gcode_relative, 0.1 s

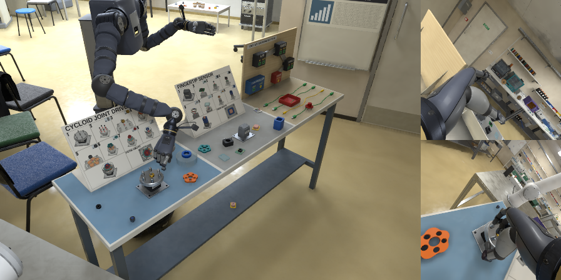R 373 -615 94, -12 -10 -99, -12 -99 11, 31, tips 16 16 109, 15 79 112, 7 43 74, -10 40 66, -21 39 60. L 460 166 465, 35 -93 -7, -94 -35 -6, 96, tips 15 12 123, 21 -106 124, 4 -106 125, -13 -107 122, -28 -104 102. Base. Camera 636 -1690 963, -6 83 -56, 100 8 1

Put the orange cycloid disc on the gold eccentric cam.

T1 G91 G1 X20.2 Y9.6 Z-2.6 A1.7 B-1.3 C3.0 S42.0
T1 M100 (thumb) 0.1 -2.1 4.0
T1 M100 (index) 0.0 2.2 4.1
